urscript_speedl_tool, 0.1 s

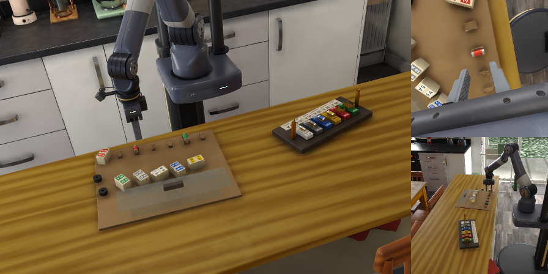R -280 736 1079, 0 100 0, -26 0 97, 37. Base. Camera 823, -5 58 81, 100 9 0

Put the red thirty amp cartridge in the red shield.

speedl(in_tool([0.031, 0.007, 0.052, 0.00, 0.00, 0.00]), a=5)
rq_move(169)
set_base([0.000, 0.000, 0.00])
